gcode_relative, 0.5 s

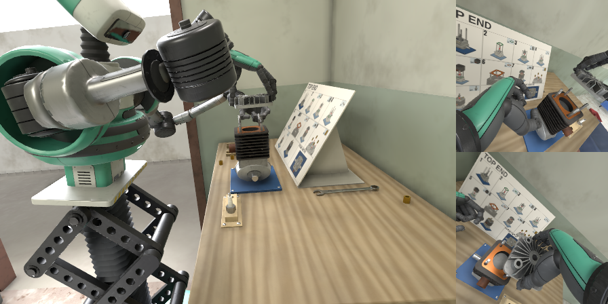R 426 57 263, 6 0 -100, 100 7 6, 96, tips 15 -8 123, 21 105 124, 3 101 126, -13 102 123, -27 93 108. L 441 223 172, -14 -87 -47, -99 16 0, 13, tips 18 -27 106, 18 -67 107, 6 -44 74, -10 -40 66, -22 -39 60. Base. Camera 374 -680 347, -4 95 -30, 100 1 -9

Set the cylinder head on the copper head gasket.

T1 G91 G1 X-3.2 Y37.9 Z-13.6 A0.0 B-0.6 C-3.3 S81.2
T2 G91 G1 X0.0 Y0.0 Z0.0 A0.0 B0.0 C0.0 S13.8
